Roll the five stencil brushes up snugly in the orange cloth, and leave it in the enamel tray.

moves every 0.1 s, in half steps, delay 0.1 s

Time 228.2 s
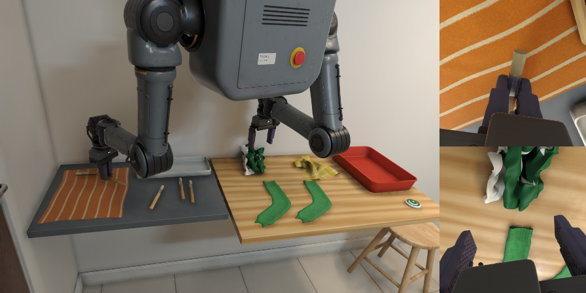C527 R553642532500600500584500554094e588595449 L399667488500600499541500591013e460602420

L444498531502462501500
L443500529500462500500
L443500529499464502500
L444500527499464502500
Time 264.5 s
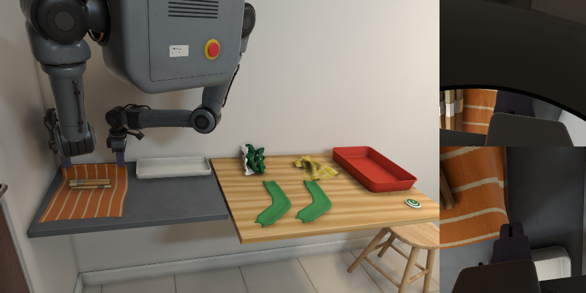C527 R406667515499600500480500598002e494601494 L354667504500600500481500598002e405599431

R514464427 L514464427
R518482422 L514482421
R518500422 L516500421
R514520427 L514520427
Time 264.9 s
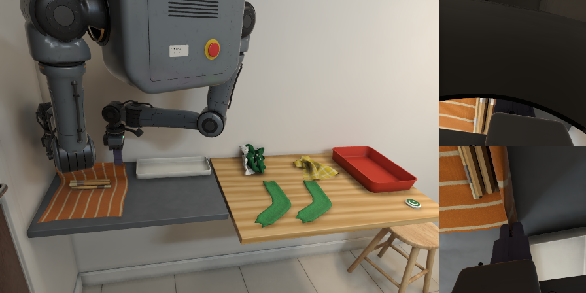C527 R409659499500600500480500598002e499602490 L358659489500600500481500598002e411602416

R511534438 L511536436
R510546453 L508546452
R508552467 L507550469
R503550482 L505550485
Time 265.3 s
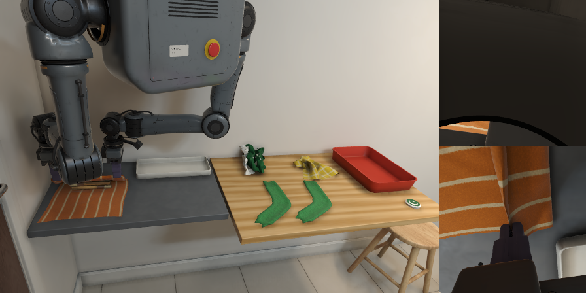C527 R412667484500600500480500598002e502602489 L360667474500600500480500598002e420603407

R499544496 L499544496
R498536506 L498536506
R499530510500500500511 L497530510502500501511
R500520508 L498520506
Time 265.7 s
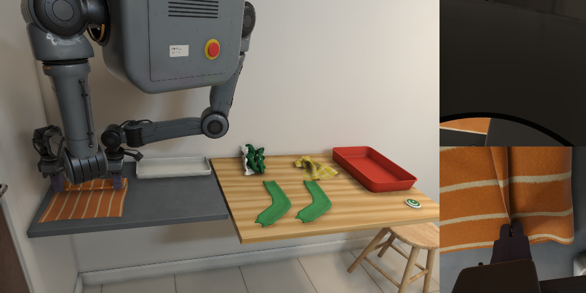C527 R412676483500600500480500598002e501602490 L361676473500600500481500598002e420603408

R499508502500500500518 L500510500500500500518
R501502496 L501502496
R500500492 L502500494
R501496490 L503496490
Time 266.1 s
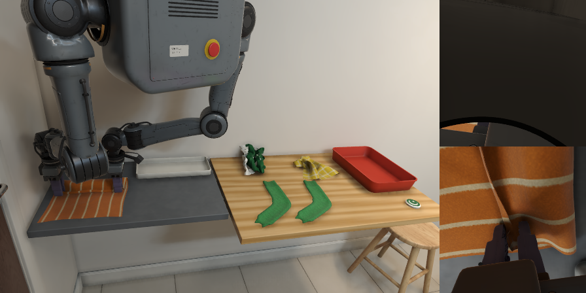C527 R412678484500600500480500598020e500602490 L361678474500600500481500598020e420603410

R501488490 L504488489
R504474489 L502474488
R505462485500500500509 L503462484500500500509
R505452470499500502500 L505452470499500502500
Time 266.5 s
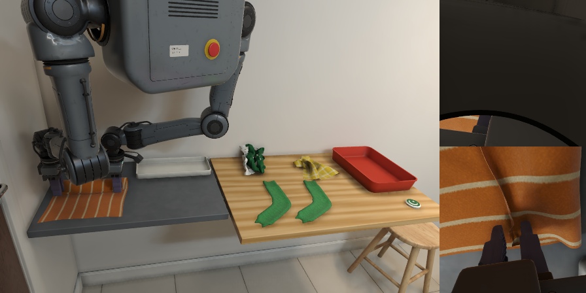C527 R413675482500600500480500598020e501602489 L361675471500600500481500598020e422603407

R509452450 L511452451
R513466429499500502500 L515466429499500504500
R517484417499500504500 L517484417
R519494412499500504500 L517496411499500504500
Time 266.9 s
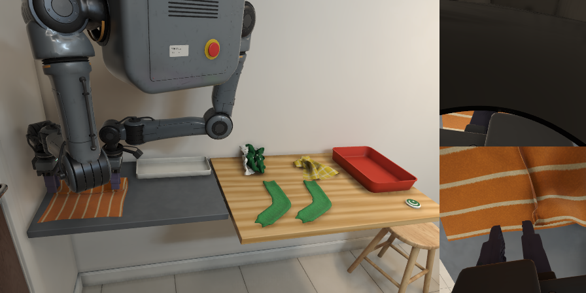C527 R414666471499600500480500598029e504602488 L363666461498600500481500598029e427601397

R518498415499500504500 L518500414499500504500
R514500427499500504500 L515500425
R512500441 L511500443499500502500
R506500468 L506500468
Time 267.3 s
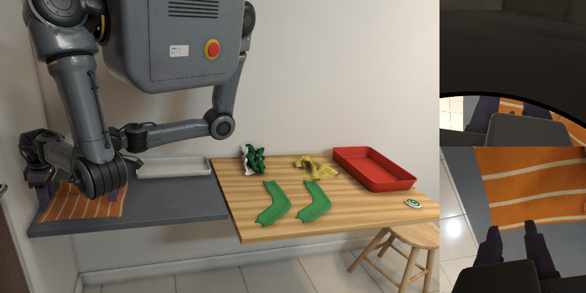C527 R418665453495600499480500598029e504603488 L367665443496600499481500598029e440597388

R501500490
hold
hold
hold
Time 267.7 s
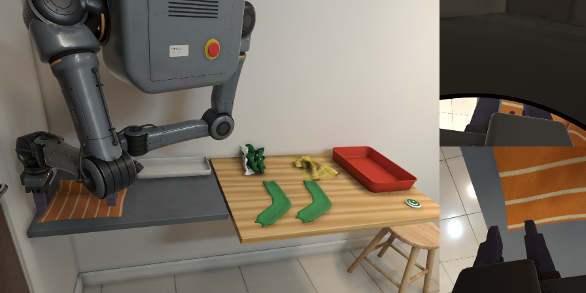C527 R419665449495600499481500598029e504602487 L368665439495600499481500598029e443596388

hold
R499522502 L501522504
R501544504 L500544508
R501552504 L500552508
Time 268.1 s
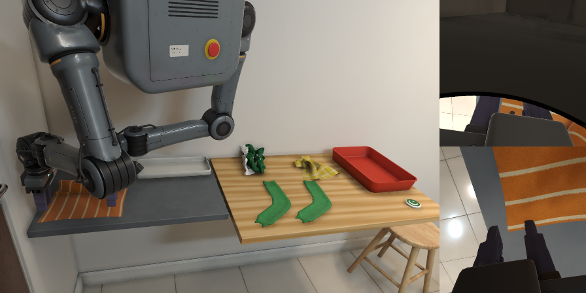C527 R419667449495600499480500598029e504602487 L368667439495600499481500598029e443596388

R499552502 L498550506e489506507
R498542499499500502500 L499542502e491504503
R498526499499500502494 L500528500500500500493e494502505
R499512504 L500514506e496502505
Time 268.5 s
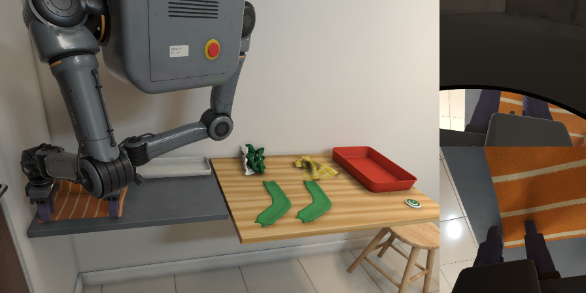C527 R419678450495600499480500598029e502602486 L367678440495600499481500598029e440597390

R500504506500500500488 L500506506500500500488e497502503
R501504509 L500506506
R502504507500500500493 L500506506500500500490
R501504509 L500506506
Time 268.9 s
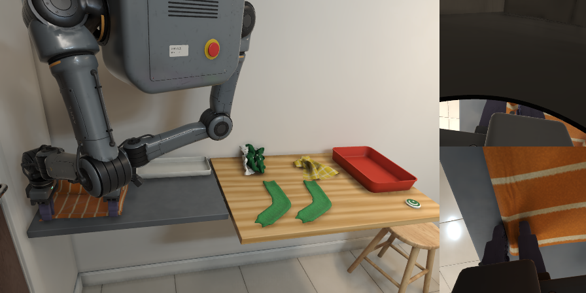C527 R418679450495600499480500598017e502602486 L367679441495600499480500598017e440598391

R501504509500500500497 L502506507499500502497
R503504509 L502506507
R503504509 L501506504
L501506504
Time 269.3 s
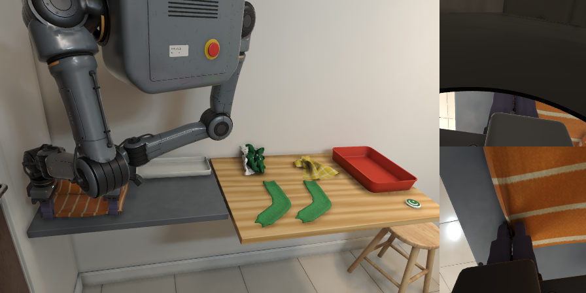C527 R418679452494600499480500598007e503602486 L367679443495600499481500598007e438598391

hold
hold
hold
hold
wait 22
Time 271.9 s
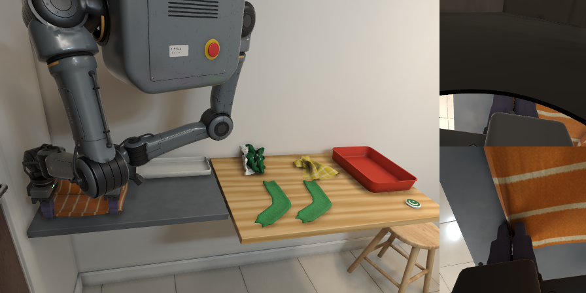C527 R418679452494600499480500598007e503602486 L367679443495600499481500598007e438598391

hold
hold
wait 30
R501494511 L501494511
R500480519 L498482520
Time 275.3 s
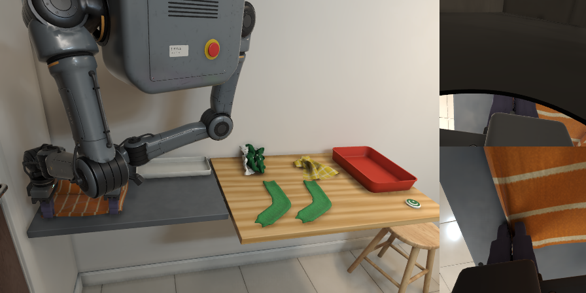C527 R418678453495600499480500598007e503602487 L367678444495600499481500598005e438598391

R495460530499500502500 L495462530499500502495
R491446535 L491446535
R491438543499500502500 L492440541499500502500
R491434550 L490438547
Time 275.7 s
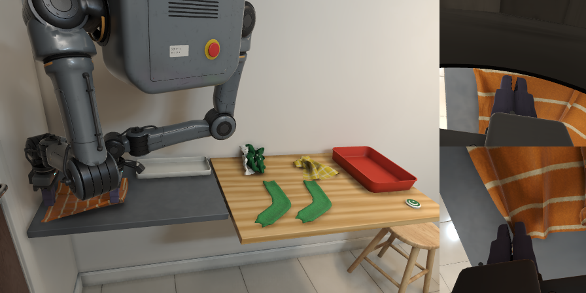C527 R417669459493600498480500598007e506603488 L365669450494600498481500598005e434599389

R491436551 L489436549499500502500
R489438549501500502500 L489438549
R493462531 L493464529
R498488512500500500500 L499490510
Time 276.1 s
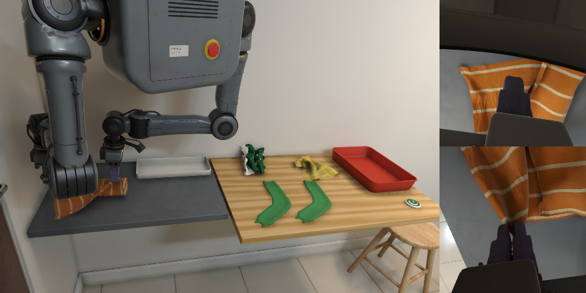C527 R415655470491600498480500598007e508603489 L363656460492600498481500598000e422600389

L502502499500500500500
L501500498
R500502500
hold
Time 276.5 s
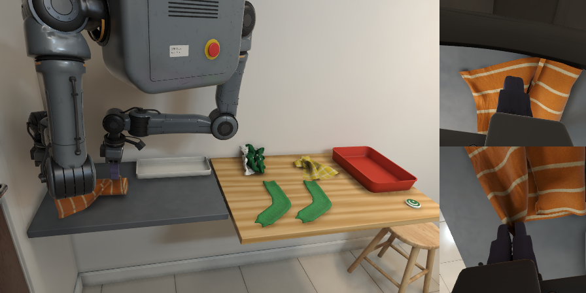C527 R415655471492600498480500598007e508603489 L363656461492600498481500598000e421600389

hold
R502514488 L502506488500500500529
R505530476 L505512478
R508542467501500498500 L507518469501500498500
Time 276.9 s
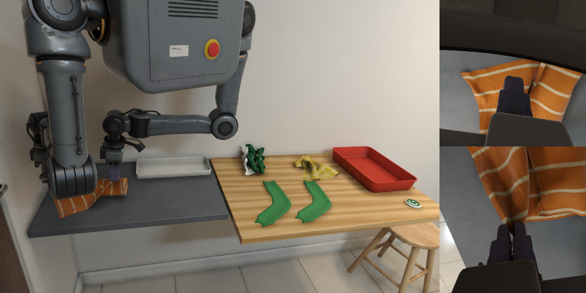C527 R415658468492600498480500598007e508603489 L364657458492600498481500598000e423600388

R507548462 L507520464
R505550462501500498500 L508522461501500498500
R508550461 L508522459
R507548462501500498500 L508520461501500498500
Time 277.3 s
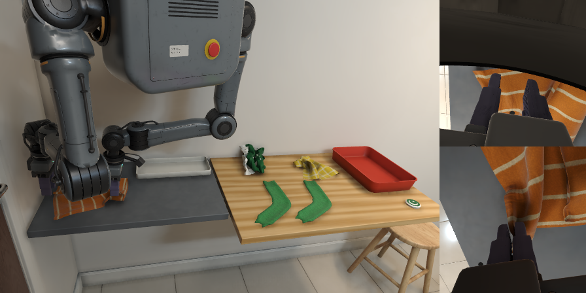C527 R417669460494600499480500598007e506603489 L365662450494600499481500598029e432598387

R509546465 L507518464
R505538470 L506516473
R505530476 L504512480
R502516488 L501506490
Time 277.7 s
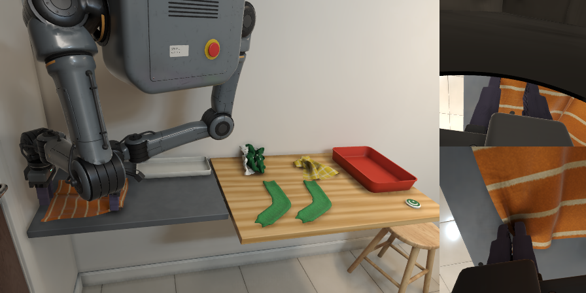C527 R418677454494600499480500598007e503602488 L367665444494600499481500598029e438597387

R501504496 L501502496501498498500
R500500500
hold
hold
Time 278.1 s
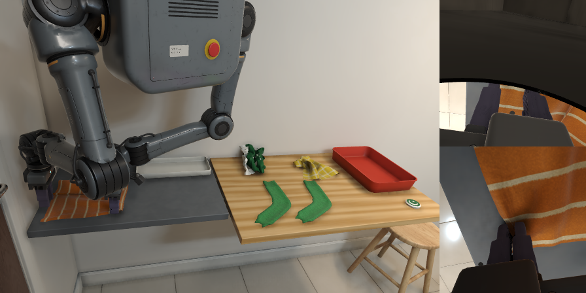C527 R419678453494600499480500598007e503602487 L367665443495600499480500598029e440597388

L499514496
L502536492
L502550492
L502552494
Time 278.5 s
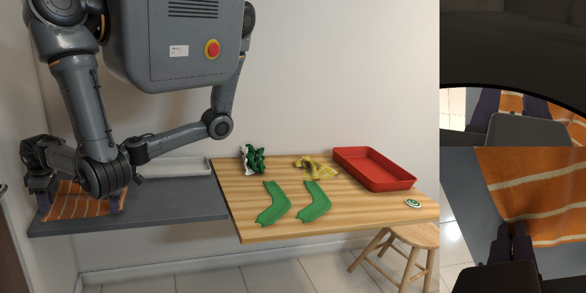C527 R419678453494600499480500598007e503602487 L367672442495600499480500598029e441597390

L501544496
L501532498499500502493
L499518502
L499506504500500500490
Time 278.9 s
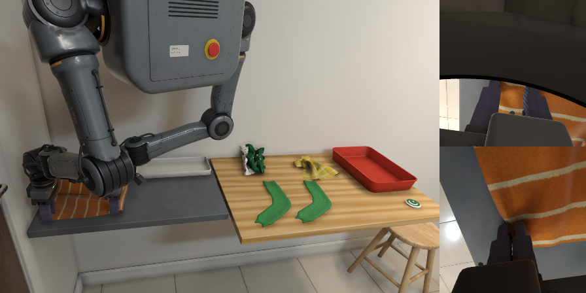C527 R418678453494600499480500598007e503602487 L367679441495600499480500598029e441598392

L499506504
L500506506500500500490
L500506506500500500490
L500506506
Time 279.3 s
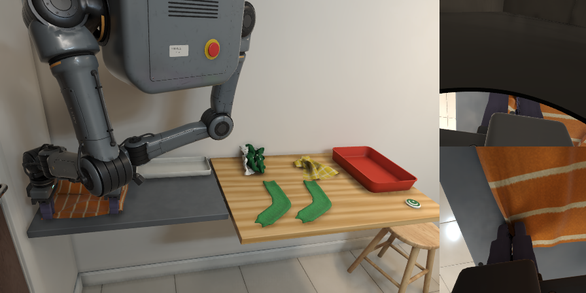C527 R418678453494600499480500598007e503602487 L367679443495600499480500598009e440598392

L500506506500500500497
L500506508
hold
hold
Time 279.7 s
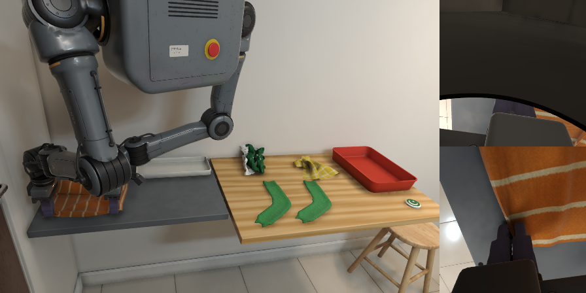C527 R418678453494600499480500598007e503602487 L366679444495600499480500598003e439598393

hold
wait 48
R500494508 L501494509499500502500
R499484518 L500482519
R495464530 L496464528499500502500
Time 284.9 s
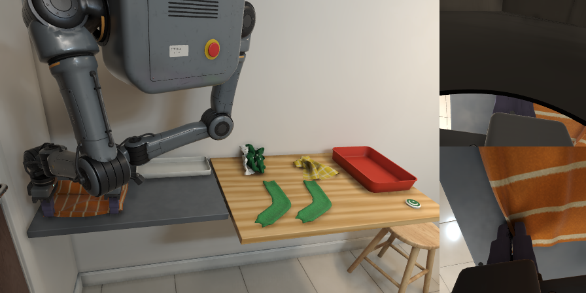C527 R418678453494600499480500598007e503602487 L367678445495600499480500598003e438598392

R491448537499500502500 L491448535499500502500
R491438543 L490440541499500502500
R492436548499500502500 L490438545499500502500
R491436551 L489438549499500502500
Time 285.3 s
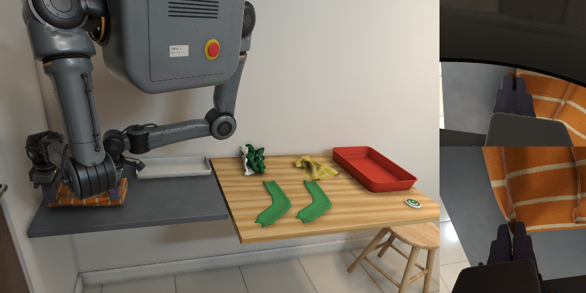C527 R417667461493600499480500598007e506603489 L365668452493600499480500598003e431599389

R490436553499500502500 L489440549
R488436553 L489440549499500502500
R488440553501500502500 L491444551
R486456560505500504500 L488458559504500501500
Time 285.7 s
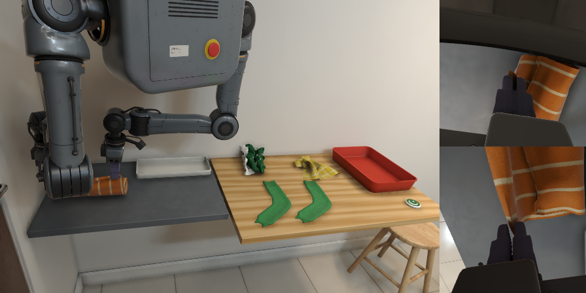C527 R415653472492600498480500598007e509603488 L363654463492600498480500598003e418600390

R486474573508500502500 L485474569508500502500
R486486579508500502500 L488488574510500503500
R485496577510500503500 L486496573509500505500
R485508575510500503500 L487506571510500503500
